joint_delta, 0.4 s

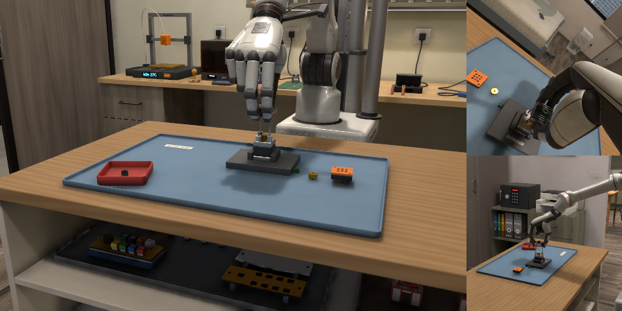R joints 0 6 107 -1 34 -20, 664 32 129, 2 0 -100, 99 10 2, 34, tips 21 37 177, 33 93 178, 8 93 177, -14 61 79, -31 59 72. Torso joints 372. Base. Camera 1500 342 312, -87 -40 -30, -42 91 1

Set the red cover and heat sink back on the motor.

R500502503502495500485t501516497i499492498m500492497r500500500l501500500 B500500500
